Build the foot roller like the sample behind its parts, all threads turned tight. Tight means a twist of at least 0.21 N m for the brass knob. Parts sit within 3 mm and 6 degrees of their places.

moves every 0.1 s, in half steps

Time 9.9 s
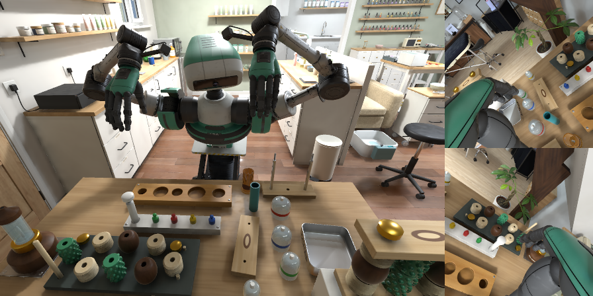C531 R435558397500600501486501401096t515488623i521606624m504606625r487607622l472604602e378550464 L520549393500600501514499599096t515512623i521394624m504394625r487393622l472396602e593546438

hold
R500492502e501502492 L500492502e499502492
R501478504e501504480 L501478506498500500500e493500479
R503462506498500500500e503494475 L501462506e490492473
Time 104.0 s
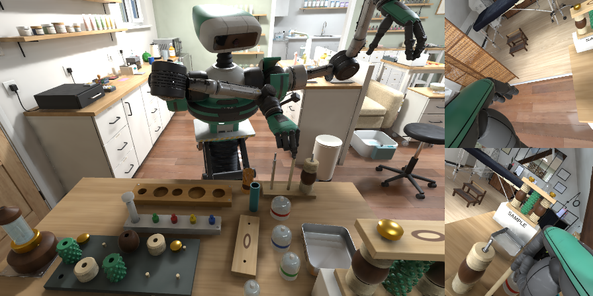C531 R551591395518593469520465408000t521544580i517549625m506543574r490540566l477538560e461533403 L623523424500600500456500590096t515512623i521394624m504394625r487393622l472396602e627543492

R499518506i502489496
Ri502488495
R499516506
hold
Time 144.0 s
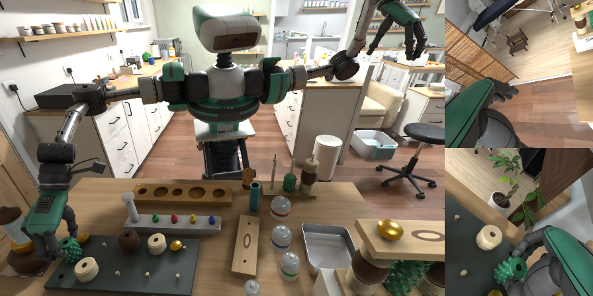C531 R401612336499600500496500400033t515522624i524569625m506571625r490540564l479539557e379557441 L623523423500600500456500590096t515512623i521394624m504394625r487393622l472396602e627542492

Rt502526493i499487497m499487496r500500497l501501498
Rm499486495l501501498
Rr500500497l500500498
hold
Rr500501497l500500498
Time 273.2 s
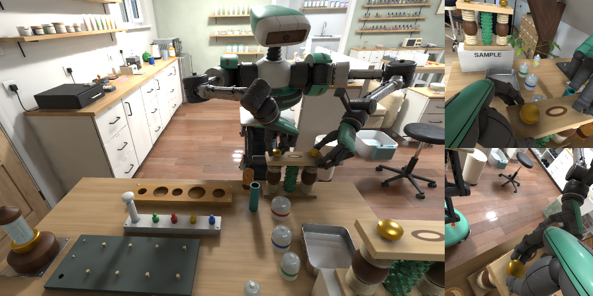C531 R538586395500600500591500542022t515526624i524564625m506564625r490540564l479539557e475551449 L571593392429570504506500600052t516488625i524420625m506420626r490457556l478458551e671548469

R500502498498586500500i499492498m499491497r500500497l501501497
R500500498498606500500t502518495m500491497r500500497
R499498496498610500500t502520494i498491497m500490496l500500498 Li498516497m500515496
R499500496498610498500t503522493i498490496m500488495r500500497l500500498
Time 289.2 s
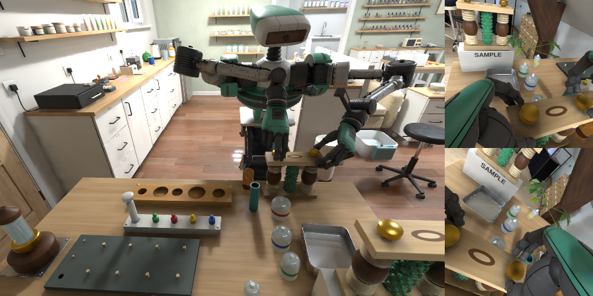C531 R539587394498600501495501400038t515520624i524573626m506574626r490540564l478539557e468530457 L571593392429570504506500600052t516488625i524420625m506421625r490457556l478458551e671548469

R498498502502390500500l501500502
R498500500502392500500
R498500498502396498500l501500502e461542511
R498500500502400498500
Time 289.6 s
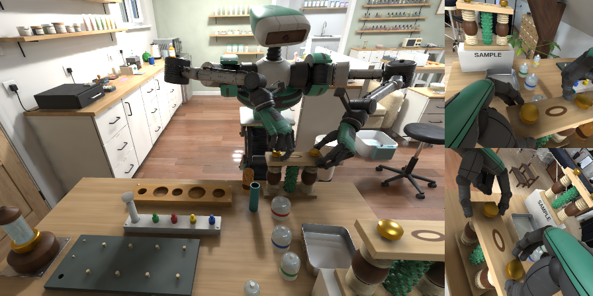C531 R539587394498600500565501424038t515520624i524573626m506574626r490540566l479539559e456538462 L571593392429571504506500600052t516488625i524420625m506421625r490457556l478458551e671548469

R500498500502398498500l500500501e498560486
R500500500502396500500
R500502502502394500500
R500500502502392500500
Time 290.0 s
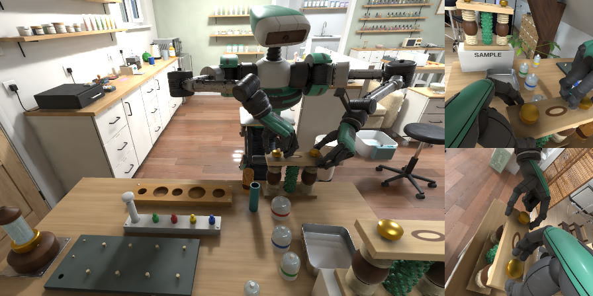C531 R539586394499600499597501477038t515520624i524573626m506574626r490540566l479539559e459549457 L571593392429571504506500600052t516488625i524420625m506421625r490457556l478458551e671548469

R501500504502390500500
R501500504502394500500e591508454
R501500504502428500500
R500498502500468500500
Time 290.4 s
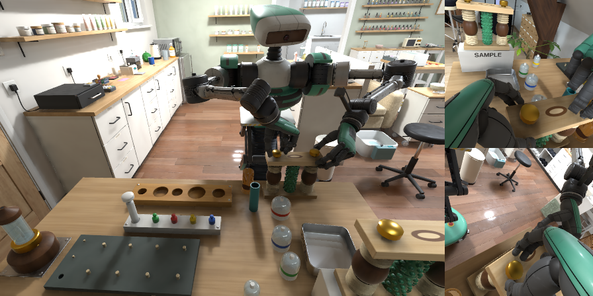C531 R539586395501600499589500545038t515520624i524573626m506574626r490540566l479539559e474552449 L571593392429570504506500600052t516488625i524420625m506421625r490457556l478458551e671548469

hold
hold
Rt500501501i499497500m500497500
R500500500t500504501i499494500m500494500
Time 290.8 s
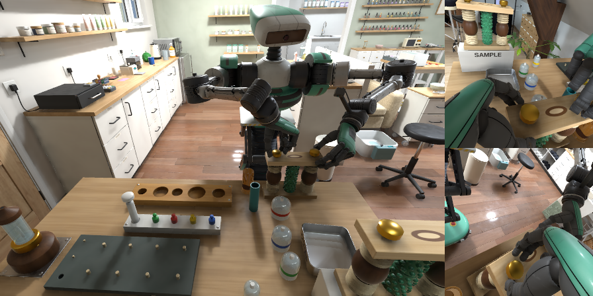C531 R538586395500600499589500546038t515520624i524573626m506573626r490540566l479539559e475552449 L571593392429571504506500600052t516488625i524420625m506421625r490457556l478458551e671548469

R498500500t500505500i500494500
R496500502500500502500t500506500i500494500m500494500
Rt500506500i500494500m500494500
Rt500502500i500494500m500494500 Lt500470494m500514497
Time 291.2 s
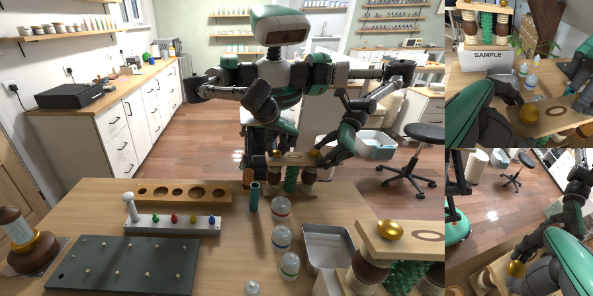C531 R538586395500600499589501546025t515525625i524565626m506567626r490540566l479539559e475551449 L571593392429571504506500600052t516488625i524420625m506421625r490457556l478458551e671548469

Rt500500499m500499499
R500500500t501511497i499496498m500495497
Rt502521494i499493497m500491496r500500497l501500498
Rt502524493i498491497m500489496
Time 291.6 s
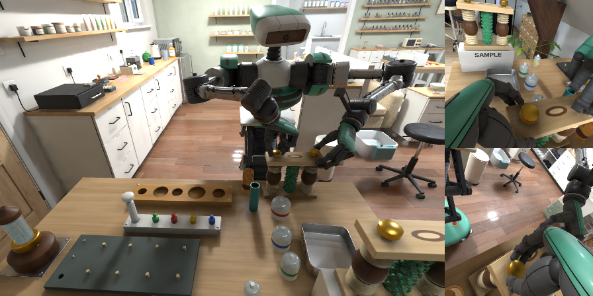C531 R538586395499600499589501546022t515527624i524563625m506565625r490540564l479539558e475551449 L571593392429571504506500600052t515488625i524420625m506420626r490457556l478458551e671548469

R500500500500506500500t502519495i499492498m500491497r500500497l501501497
R500500500500540500500r500500497
R500500498498580500500l501500498
R500500498498604500500r500500497l500500498
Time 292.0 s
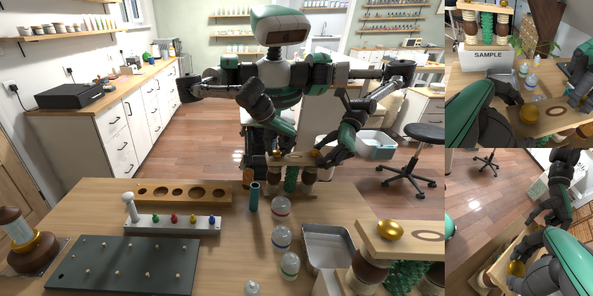C531 R538586395499600500598501521022t515527624i525563626m506566625r490540562l479540556e468552452 L571593392429570504506500600052t515488625i524420625m506420626r490457556l478458551e671548469

R500500498498610498500t502520494i498491497m500489496l500500498
R499500496498610498500t502522493i497489496m499488495r500501497l500500498
R499500496498610498500t502524492i497488496m499487495r500501497l500501498
R499500496498610500500l500501498
